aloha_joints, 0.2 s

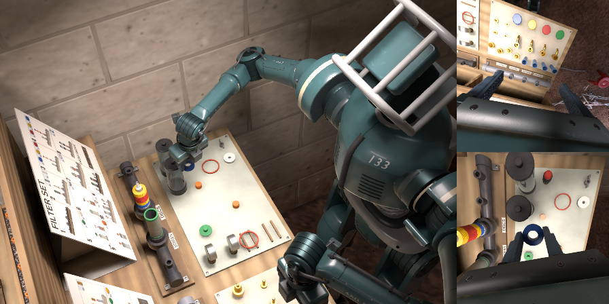R joints 15 66 -23 111 -126 96 106, 384 -427 171, 4 -21 -98, -98 -20 0, 39. L joints 113 50 -94 111 109 -97 62, 406 199 413, 0 0 -100, 0 100 0, 110. Torso joints 489. Base. Camera 721 586 1530, -27 -57 -78, -88 48 -5
[1.966, 0.865, -1.636, 1.935, 1.894, -1.699, 1.083, 1.00, 0.261, 1.150, -0.399, 1.933, -2.194, 1.675, 1.842, 0.35, 0.489, 0.000, 0.000, 0.000]

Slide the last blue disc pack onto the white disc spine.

[1.966, 0.865, -1.636, 1.935, 1.895, -1.699, 1.083, 1.00, 0.464, 1.062, -0.468, 1.811, -2.213, 1.732, 1.608, 0.32, 0.489, 0.000, 0.000, 0.000]
